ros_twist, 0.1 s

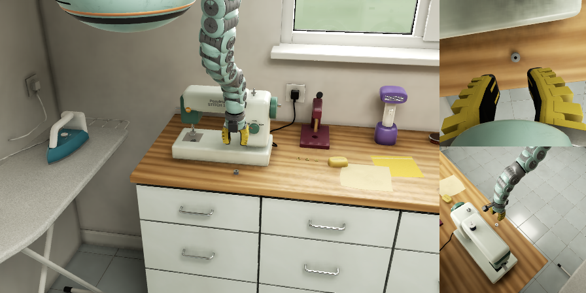R 429 182 140, 10 11 -99, 71 -70 -1, 36. Camera -423 -1009 866, 49 74 -46, 83 -55 -1

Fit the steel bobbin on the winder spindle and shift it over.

twist: {linear: {x: -0.006, y: 0.001, z: -0.096}, angular: {x: 0.00, y: 0.00, z: 0.00}}
gripper: {position: 0.035}
